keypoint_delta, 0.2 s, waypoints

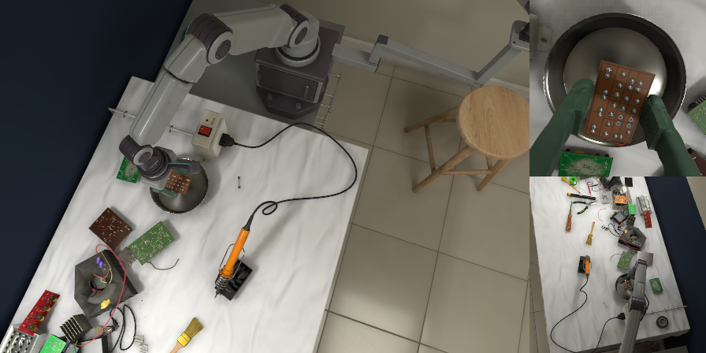R -220 870 233, 11 99 -2, -32 1 -95, 44. Camera 1692, 0 96 27, 100 0 0

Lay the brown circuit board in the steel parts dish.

R499502500496500495500499506
